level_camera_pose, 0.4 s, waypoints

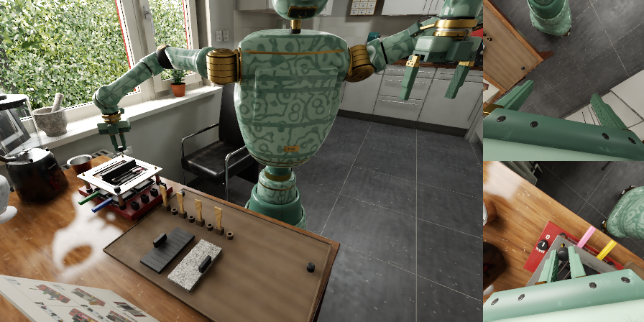R -513 445 908, 1 100 0, 96 -1 27, 20. L 444 141 573, 0 100 0, 99 0 11, 110. Base. Camera 595, 0 49 87, 100 0 0
R372611477501600500596499527020 L611535393500600500599500511110 B500500500

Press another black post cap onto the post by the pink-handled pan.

R372612477501600500596499527000
